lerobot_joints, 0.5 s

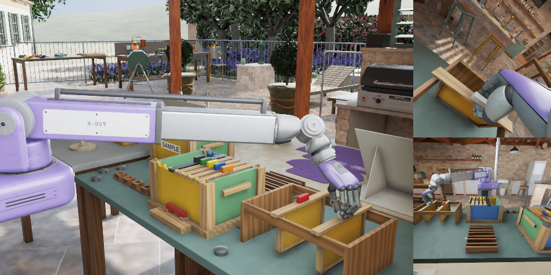R joints 36 86 272 -32 -66 62, 676 -549 938, 0 0 -100, 1 -100 0, 22, tips 15 29 122, 21 66 123, 4 66 123, -12 66 119, -27 68 108. Torso joints 691. Base. Camera -246 -1086 1398, 62 74 -25, 76 -65 0
{"j1.pos": 35.6, "j2.pos": 86.1, "j3.pos": 272.4, "j4.pos": -32.4, "j5.pos": -66.0, "j6.pos": 62.2, "grip.pos": 24, "thumb_x.pos": 15.0, "thumb_y.pos": 28.7, "thumb_z.pos": 122.0, "index_x.pos": 20.6, "index_y.pos": 65.9, "index_z.pos": 122.6, "middle_x.pos": 4.1, "middle_y.pos": 66.3, "middle_z.pos": 122.7, "ring_x.pos": -12.5, "ring_y.pos": 66.4, "ring_z.pos": 119.5, "little_x.pos": -27.2, "little_y.pos": 68.2, "little_z.pos": 107.6, "t1.pos": 690.6, "forward.pos": 0.0, "left.pos": 0.0, "turn_left.pos": 0.0}

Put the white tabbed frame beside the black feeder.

{"j1.pos": 35.7, "j2.pos": 85.7, "j3.pos": 272.5, "j4.pos": -32.4, "j5.pos": -65.7, "j6.pos": 62.4, "grip.pos": 12, "thumb_x.pos": 16.0, "thumb_y.pos": 42.7, "thumb_z.pos": 120.0, "index_x.pos": 21.6, "index_y.pos": 62.0, "index_z.pos": 121.6, "middle_x.pos": 4.1, "middle_y.pos": 61.3, "middle_z.pos": 122.7, "ring_x.pos": -12.5, "ring_y.pos": 65.4, "ring_z.pos": 119.5, "little_x.pos": -27.2, "little_y.pos": 67.2, "little_z.pos": 107.6, "t1.pos": 690.6, "forward.pos": 0.1, "left.pos": 0.1, "turn_left.pos": 0.0}
